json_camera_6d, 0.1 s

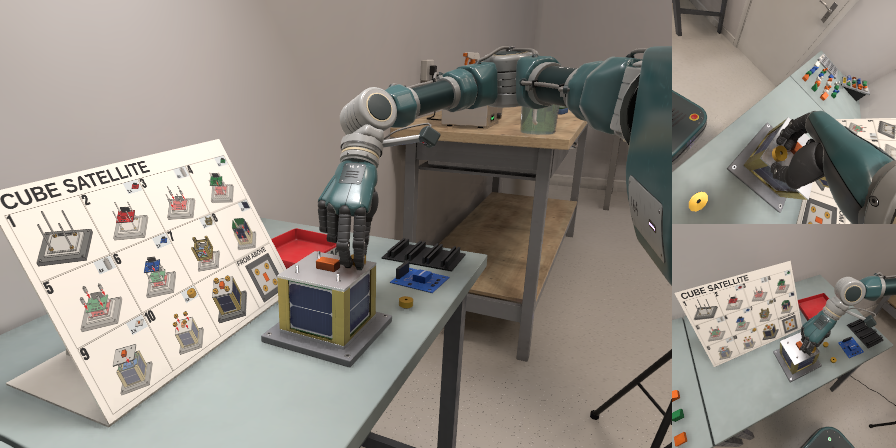R 33 47 816, 0 95 31, -31 29 -91, 28, tips 15 25 124, 24 68 126, 6 68 125, -10 40 66, -21 39 59. Base. Camera 420, -1 -95 -31
{"arm": {"position": [0.033, 0.047, 0.816], "rotation": [0.952, 0.093, -0.293, -0.307, 0.293, -0.905], "gripper": 0.028, "thumb": [0.015, 0.025, 0.124], "index": [0.024, 0.068, 0.126], "middle": [0.006, 0.068, 0.125], "ring": [-0.010, 0.040, 0.066], "little": [-0.021, 0.039, 0.059]}, "base": [0.000, 0.000, 0.000]}

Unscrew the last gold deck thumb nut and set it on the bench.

{"arm": {"position": [0.033, 0.047, 0.815], "rotation": [0.952, 0.094, -0.292, -0.307, 0.294, -0.905], "gripper": 0.025, "thumb": [0.015, 0.027, 0.124], "index": [0.024, 0.065, 0.126], "middle": [0.006, 0.065, 0.125], "ring": [-0.010, 0.040, 0.066], "little": [-0.021, 0.039, 0.059]}, "base": [0.000, 0.000, 0.000]}
